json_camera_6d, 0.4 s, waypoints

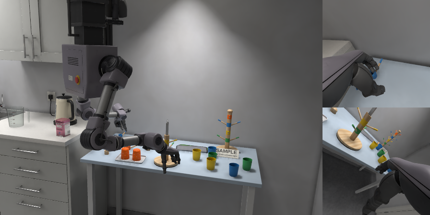R 54 320 1559, 21 96 20, 60 -29 75, 96, tips 15 -12 123, 26 105 124, 5 106 125, -11 40 66, -27 37 59. L -292 170 2291, 32 90 28, 43 13 -89, 49, tips 15 -15 125, 23 -78 126, 5 -79 126, -11 -40 66, -27 -38 59. Base. Camera 1568, 3 -98 -22
{"right": {"position": [0.054, 0.320, 1.559], "rotation": [-0.776, 0.038, 0.630, 0.595, -0.288, 0.750], "gripper": 0.096, "thumb": [0.015, -0.012, 0.123], "index": [0.026, 0.105, 0.124], "middle": [0.005, 0.106, 0.125], "ring": [-0.011, 0.040, 0.066], "little": [-0.027, 0.037, 0.059]}, "left": {"position": [-0.292, 0.170, 2.291], "rotation": [0.844, -0.407, 0.348, 0.431, 0.130, -0.893], "gripper": 0.049, "thumb": [0.015, -0.015, 0.125], "index": [0.023, -0.078, 0.126], "middle": [0.005, -0.079, 0.126], "ring": [-0.011, -0.040, 0.066], "little": [-0.027, -0.038, 0.059]}, "base": [0.000, 0.000, 0.000]}

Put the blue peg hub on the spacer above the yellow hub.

{"right": {"position": [0.054, 0.320, 1.559], "rotation": [-0.776, 0.040, 0.629, 0.593, -0.290, 0.751], "gripper": 0.096, "thumb": [0.015, -0.012, 0.123], "index": [0.026, 0.105, 0.124], "middle": [0.005, 0.106, 0.125], "ring": [-0.011, 0.040, 0.066], "little": [-0.027, 0.037, 0.059]}, "left": {"position": [-0.343, 0.166, 2.309], "rotation": [0.738, -0.535, 0.412, 0.583, 0.196, -0.789], "gripper": 0.049, "thumb": [0.015, -0.014, 0.125], "index": [0.023, -0.078, 0.126], "middle": [0.005, -0.079, 0.126], "ring": [-0.011, -0.040, 0.065], "little": [-0.027, -0.038, 0.059]}, "base": [0.000, 0.000, 0.000]}
